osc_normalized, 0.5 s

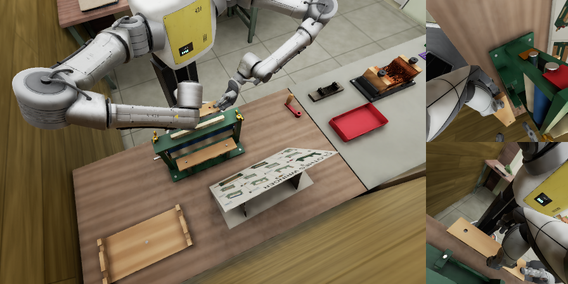R 314 -210 1018, 1 1 -100, -95 31 0, 67, tips 12 9 134, 25 93 135, 6 92 135, -11 93 131. L 362 -84 967, -6 -100 0, 0 0 100, 6, tips 17 -39 134, 21 -62 135, 6 -61 135, -11 -58 131. Base. Camera 775 -413 1687, -36 26 -90, 65 75 -5

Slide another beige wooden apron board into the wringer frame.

[-0.173, -0.407, 0.163, 0.000, 0.000, 0.000, -0.29, 0.000, 0.000, 0.000, 0.000, 0.000, 0.000, 0.000, 0.000, 0.000, 0.000, 0.000, 0.000, 0.211, -0.074, -0.053, -0.087, -0.147, 0.042, 1.00, -0.006, 0.007, 0.000, 0.000, 0.000, 0.000, 0.000, 0.000, 0.000, 0.000, 0.000, 0.000, 0.000, 0.000, 0.000]
